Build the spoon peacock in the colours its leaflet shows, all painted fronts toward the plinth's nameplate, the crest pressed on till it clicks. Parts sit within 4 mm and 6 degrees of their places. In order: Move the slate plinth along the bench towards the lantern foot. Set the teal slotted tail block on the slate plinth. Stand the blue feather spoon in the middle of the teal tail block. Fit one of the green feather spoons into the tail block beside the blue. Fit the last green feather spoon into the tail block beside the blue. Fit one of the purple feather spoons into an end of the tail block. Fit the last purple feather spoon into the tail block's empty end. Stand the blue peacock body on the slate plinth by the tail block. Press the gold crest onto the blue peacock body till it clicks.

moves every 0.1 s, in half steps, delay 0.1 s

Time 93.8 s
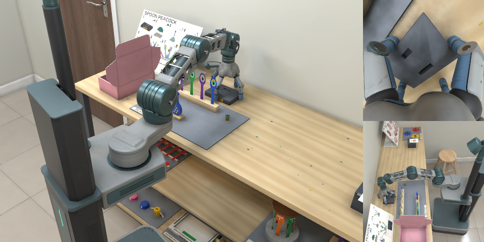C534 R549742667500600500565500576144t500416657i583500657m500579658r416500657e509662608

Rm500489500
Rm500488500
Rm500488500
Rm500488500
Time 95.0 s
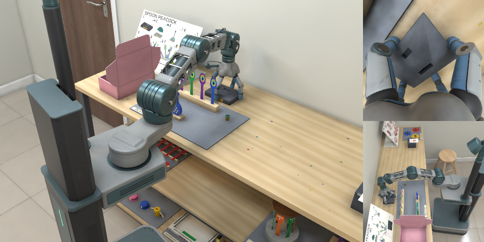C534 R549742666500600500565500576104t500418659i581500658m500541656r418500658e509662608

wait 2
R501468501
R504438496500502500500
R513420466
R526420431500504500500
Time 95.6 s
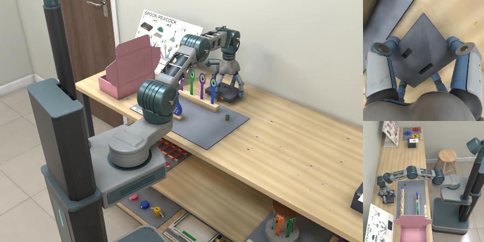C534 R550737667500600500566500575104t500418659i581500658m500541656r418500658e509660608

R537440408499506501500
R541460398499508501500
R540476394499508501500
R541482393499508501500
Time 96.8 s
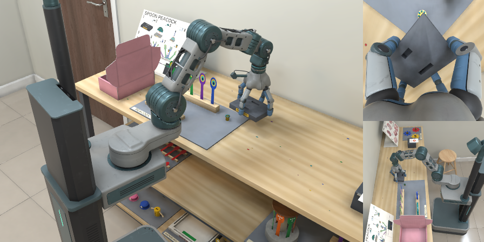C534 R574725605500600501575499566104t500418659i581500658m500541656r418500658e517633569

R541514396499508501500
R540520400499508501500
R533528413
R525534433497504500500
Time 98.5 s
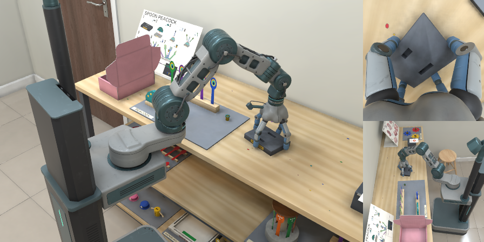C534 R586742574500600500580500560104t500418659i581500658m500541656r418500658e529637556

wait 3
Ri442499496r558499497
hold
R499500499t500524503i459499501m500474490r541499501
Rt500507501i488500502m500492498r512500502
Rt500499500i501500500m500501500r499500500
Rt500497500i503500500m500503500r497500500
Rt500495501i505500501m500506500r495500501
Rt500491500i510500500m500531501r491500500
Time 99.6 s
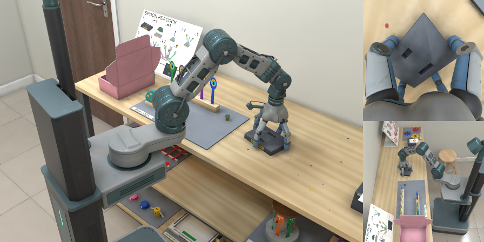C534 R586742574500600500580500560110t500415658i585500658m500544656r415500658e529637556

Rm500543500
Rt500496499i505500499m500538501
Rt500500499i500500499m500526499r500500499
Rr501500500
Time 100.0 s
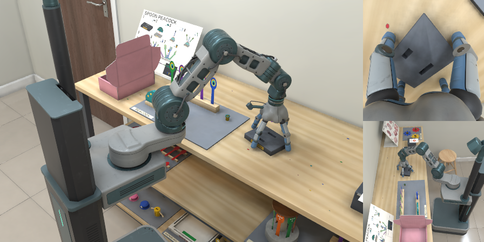C534 R586742574500600500580500560158t500407658i593500658m500584658r407500658e529637556

Rm500505500
hold
hold
R499464501
R492432503500502500500t500506500i493500500m500494500r506500500
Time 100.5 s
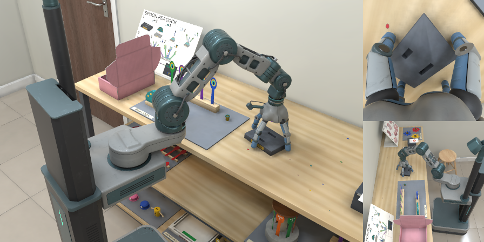C534 R586742574500600500580500560160t500407657i592500657m500592658r408500658e529637556

R463422510499504499500t500512500i487500500m500488500r512500500
R434432517498508496500t500512500i488500500r511500500
R414440524497510494500t500511500i488500500m500489500r511500500
R406446524497510494500t500511500i488500500m500489500r511500500
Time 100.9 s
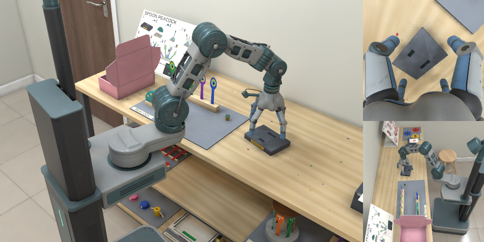C534 R579728576502600500582499557145t500418658i581500658m500583658r417500658e517629556

R403454527496512496500t500511500i488500500m500489500r511500500
R402460531496512496500t500511500i488500500m500490500r510500500
R399466537496512496500t500511500i488500500m500490500r510500500
R399470540497512494500t500511500i488500500m500490500r511500500
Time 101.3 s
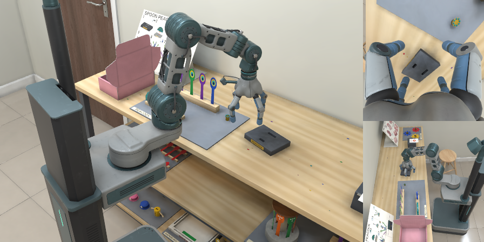C534 R559718582507600497586496550120t500432658i568500658m500571658r430500658e496622556

R399476542497512494500t500511500i488500500m500489500r511500500
R401482547494514495500t500512500i488500500m500489500r511500500
R401486549494514495500t500512500i488500500m500489500r511500500
R402486551496512493500t500512500i488500500m500488500r512500500
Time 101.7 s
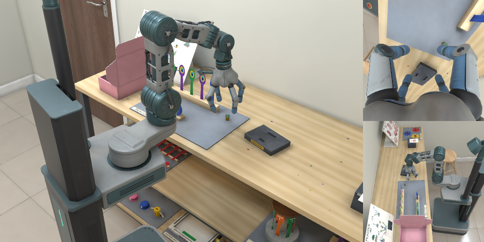C534 R539712590511599494590492542094t500446658i554500658m500559658r442500658e477621555

R401486549497512494500t500512500i488500500m500488500r512500500
R401486549497514494500t500511500i488500500m500487500r513500500
R402486551496514493500t500506500i494500500m500487500r513500500
R402488551496512493500t500504500i495500500m500493500r507500500
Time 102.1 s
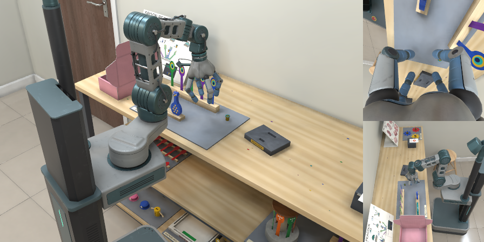C534 R518709601516598490594488533065t500461658i540500658m500545658r455500658e465621556

R402488551496512493500m500498499r502500499
R405490551496514496500m500498500r502500500
R407496555497514494500
R408506559496512493500m500498500r502500500
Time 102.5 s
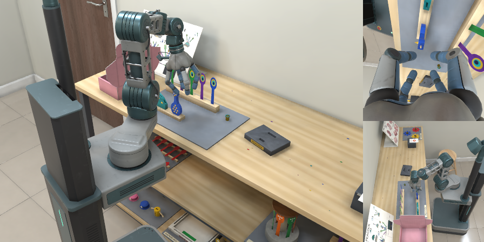C534 R497707612520597486596484524054t500464658i536500658m500538658r462500658e457621560

R410514563496512493500
R414522565496514493500
R424526563497512494500
R434526558498510493500
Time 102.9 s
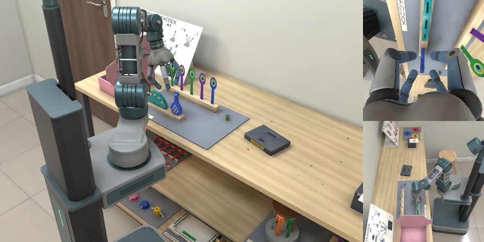C534 R478709625523595480597479515052t500465658i535500658m500536658r464500658e450621575

R449520545498508496500
R465514531500506497500
R483506515
R495502506
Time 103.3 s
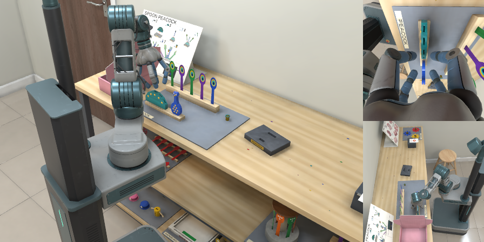C534 R467714634526594477597476509052t500465658i535500658m500536658r464500658e444624587

hold
hold
hold
hold
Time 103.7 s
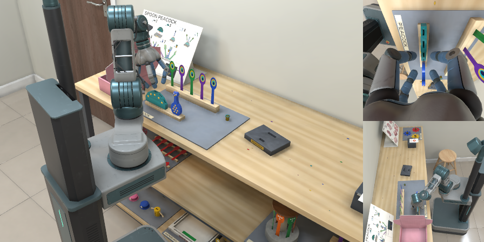C534 R466714635526594477597476509052t500465658i535500658m500536658r464500658e444624587

R501526499
R504554498
R503564500
R500558500501500501500
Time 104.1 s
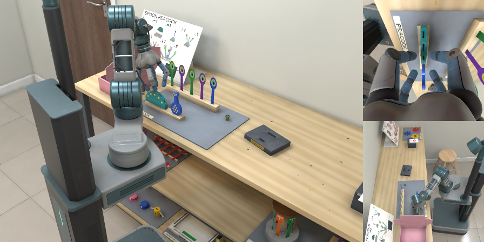C534 R467719635526594477597475509052t500465658i535500658m500536658r464500658e444625589

R499548499
R501538499
R500522500
hold
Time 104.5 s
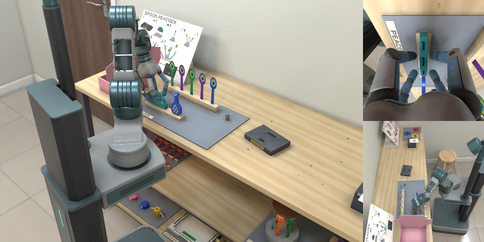C534 R467730635526594477597476509052t500465658i535500658m500536658r464500658e444627593

hold
hold
Rt500507500i493500500m500493500r507500500
Rt500513500i487500500m500487500r513500500
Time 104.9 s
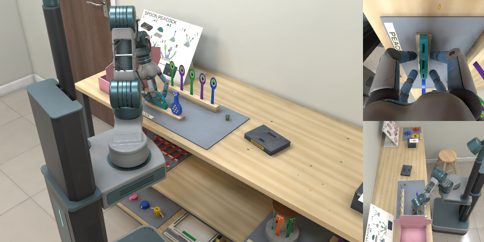C534 R466731635525594477597476508052t500465658i535500658m500536658r464500658e444627594

Rt500513500i487500500m500487500r513500500
Ri488500500m500488500r512500500
Rt500509497i487500495m500487495r513500495
Rt500519490i472500484m500472484r527500484
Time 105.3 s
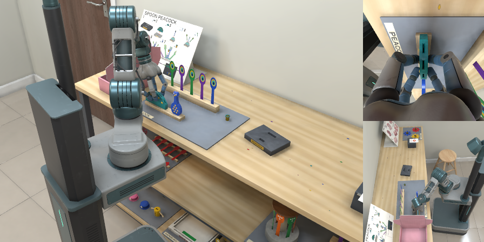C534 R466731635525594478597476508026t500477658i523500658m500523658r477500658e444627594

Rt500527483i462500472m500463473r538500473
Rt500523486i467500477m500468478r533500478
Rt500521488i469500479m500470480r531500480
Rt500522487i467500477m500468478r532500478
Rt500523486i466500476m500467477r533500477
R501496499
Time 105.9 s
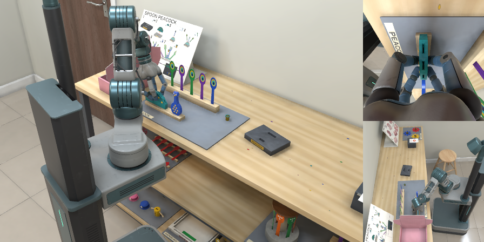C534 R466731635525594478597476508021t500480656i520500657m500520656r480500656e444627594

R501472499
R501444499i465500475m500466476r534500476
R504418498
R508400497t500524486
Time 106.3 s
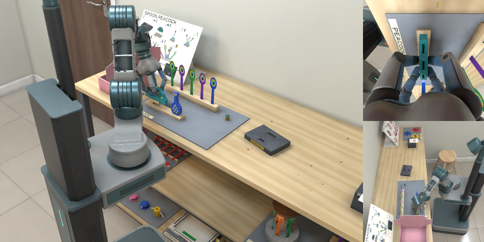C534 R467723635525594478597476509021t500480656i520500656m500520656r480500656e444626590

R517394494
R527400487497502500500
R550422473497504500500
R574450463499506499500
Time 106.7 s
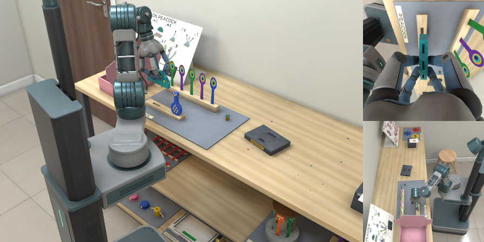C534 R471702633524594478597477508020t500480656i520500656m500520656r480500656e447623584

R592476455499506499500
R598494452497506497500
R602502450
R602502450499504499500
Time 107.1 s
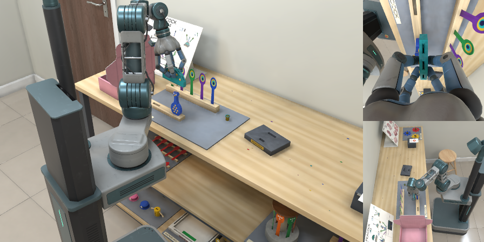C534 R490697624524594477597476504020t500480656i520500656m500520656r480500656e454622579

R599500451500506500500
R599500451500506500500
R598500452500506500500
R601502452
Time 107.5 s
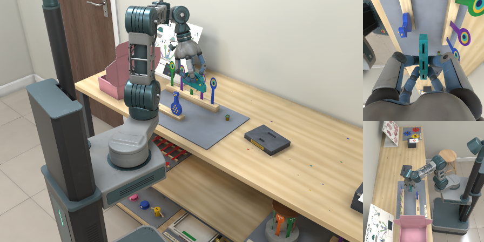C534 R511697613523594476597477501020t500480656i520500656m500520656r480500656e463622574

R601502452499504499500
R599500451500506497500
R598500452501506499500
R598500452501504499500
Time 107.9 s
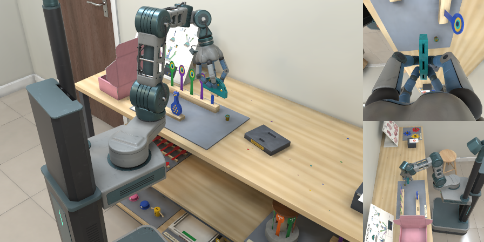C534 R532698603522594475597476497020t500480656i520500656m500520656r480500656e473622572

R598500452500504500500
R599500453500504500500t500523486i465499475r534499476
R601500452500504497500i465499475r534499476
R599500451500504497500i465499475r534499476
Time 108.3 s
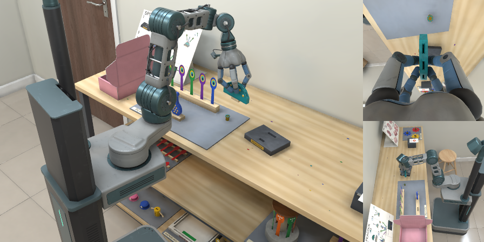C534 R553698593521594474597477494021t500480656i520500656m500520656r480500656e485623571

R598500452501504499500i465499475r535499476
R598502452501506499500i464499474r535499475
R596514453i464499474r535499475
R588532457499504499500i464498474r535498475
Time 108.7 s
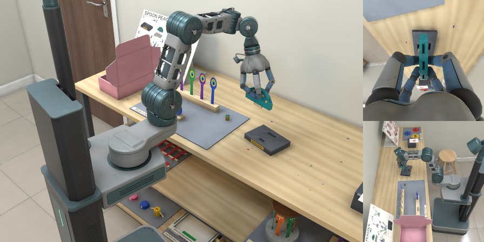C534 R574699582520594473597476490021t500480656i520500656m500520656r480500656e499626571

R566562468i464498474r535498475
R543586480501502499500i464498474r535498475
R522590491i464498474m500465475r535498475
R511582497i464498474r535498475
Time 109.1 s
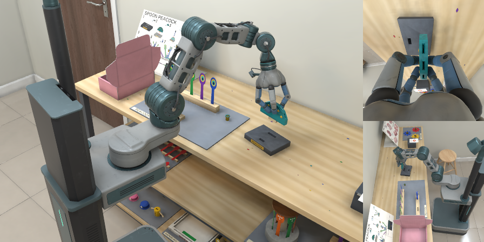C534 R587713576519594472596477488021t500480656i520500656m500520656r480500656e512631570

R503566500i464498474r535498475
R499546501i464498474r535498475
R497524503i464498474r535498475
Ri464498474r535498475
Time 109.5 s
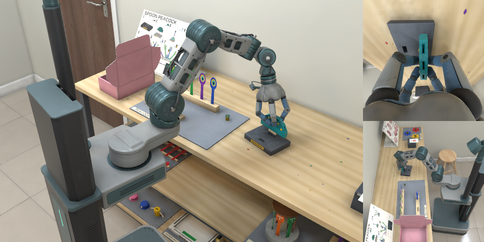C534 R588725575520594473596476488020t500480656i520500656m500520656r480500656e516634571

R499500501i464498474r535498475
Ri464498474r535498475
Ri464498474r535498475
R500504500i464498474r535498475
R500508500i464498474r535498475
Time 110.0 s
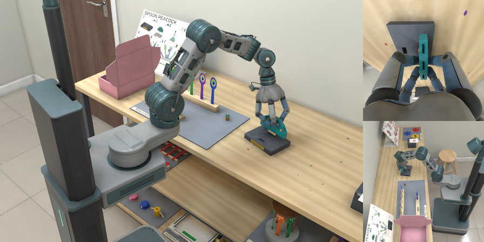C534 R588726576520594473596476488020t500480656i520500656m500520656r480500656e516634571

R500510500i464498474r535498475
R500510500i464498474r535498475
R497510500i464498474r535498475
R497510500i464498474r535498475
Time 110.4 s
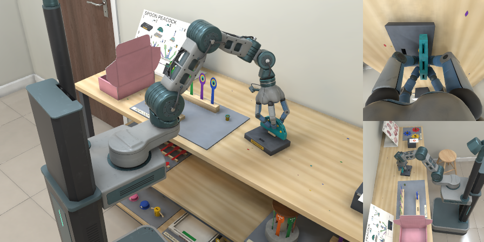C534 R588728576520594473596476488020t500480656i520500656m500520656r480500656e516634571

R499510499i464498474r535498475
R500510500i464498474r535498475
R500510500i464498474r535498475
R500510500500500497500i464498474r535498475
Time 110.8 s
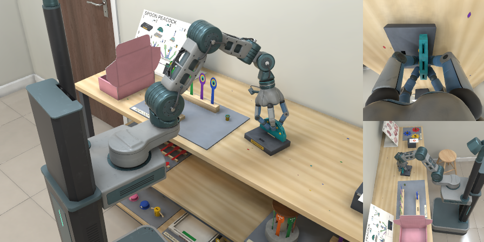C534 R588730575520594473596476488020t500480656i520500656m500520656r480500656e517635571

Ri464498474r535497475
R499500501500500500500i464497473r535497475
R500502500i464497473r535497475
Ri464497473r535497475
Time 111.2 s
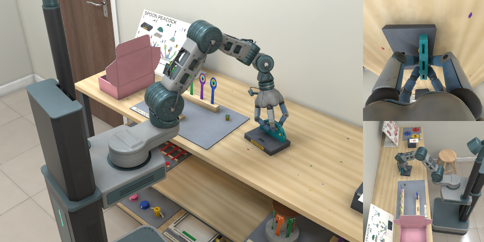C534 R588731576521594473596475488020t500480656i520500656m500520656r480500656e517635572

Rt500518490i471498481m500472482r528498482
Rt500506497i489499495m500490495r510499495
Rt500499500i501500500m500501500r499500500
Rt500497500i503500500m500503500r497500500
Rt500495500i505500500m500505500r495500500
Rt500486500i514500500m500514500r486500500
Rt500484501i516500500m500515500r484500500
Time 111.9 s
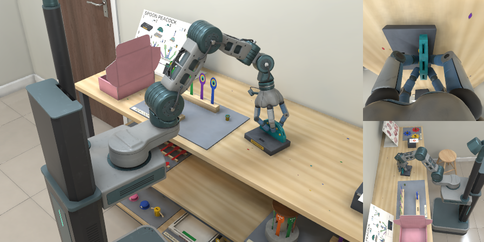C534 R588731576521594473596475488028t500476656i523500657m500524657r477500657e517635572

Rt500491501i511500501m500510501r490500501
Rt500498501i503500501m500503501r497500501
Ri499500500
Rm500499500r501500500
hold
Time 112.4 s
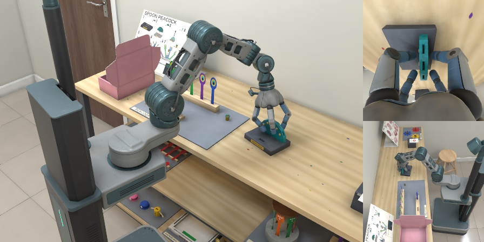C534 R588731575521594473596475488052t500464658i536500657m500536658r464500658e517635572

hold
R497462503
R493424507
R485412508501494493500
R479422505501490484500
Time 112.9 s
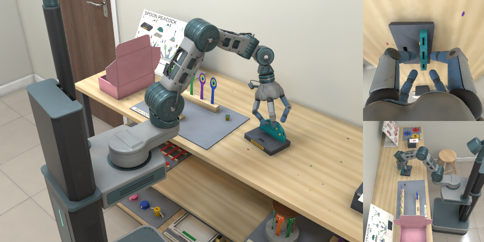C534 R587721576522594474596474489052t500464658i535500657m500535658r465500657e514633571

R479446502500492483500
R484468502500494486500
hold
R499498499500498497500
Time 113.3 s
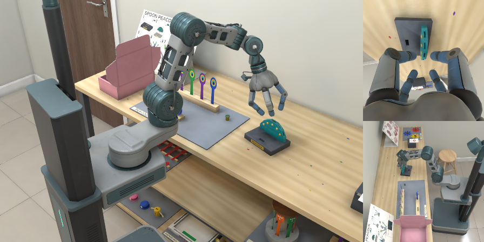C534 R583711577534591476593464494052t500464658i535500657m500535658r465500657e503626567

hold
hold
Ri501500501r499500500
R500500500t500492503i514500504m500508503r486500503
Rt500473505i537500505m500527505r463500505
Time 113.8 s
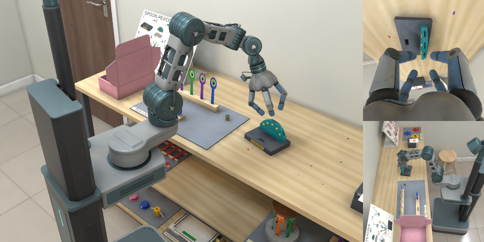C534 R583711577534591476593463495052t500464658i536500658m500536658r464500658e502626567

Rt500456503i568500493m500546503r432500493
Rt500455497i573500479m500549497r427500480
Rt500468495i553500477m500535495r447500477
Ri527500483
